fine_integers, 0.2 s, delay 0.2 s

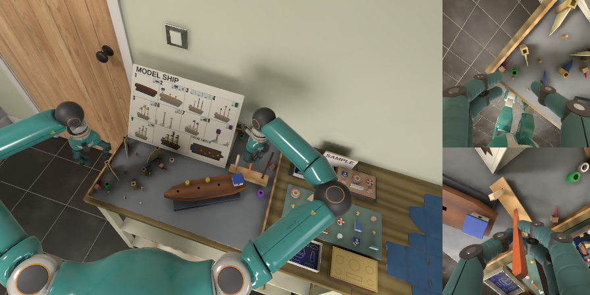R 510 -345 961, 0 -4 -100, 64 -77 3, 0, tips 0 -7 145, 12 9 147, -12 3 144. L 487 220 984, 1 0 -100, 35 -94 0, 40, tips 0 29 146, 12 -28 147, -12 -27 147. Base. Camera -24 -143 1839, 55 -8 -83, -2 -100 8
50951,-34527,96129,29209,10615,-243,0,0,-696,14460,1151,939,14700,-1152,255,14421,48716,22002,98371,30916,5526,101,3967,0,2923,14556,1151,-2769,14664,-1152,-2740,14666,0,0,0

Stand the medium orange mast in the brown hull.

50962,-34307,99762,29216,10617,-271,0,0,191,14040,1152,-70,14282,-1151,83,14359,48703,22011,98376,30916,5527,100,4012,0,2903,14522,1151,-2740,14622,-1152,-2712,14623,-5,-13,-2
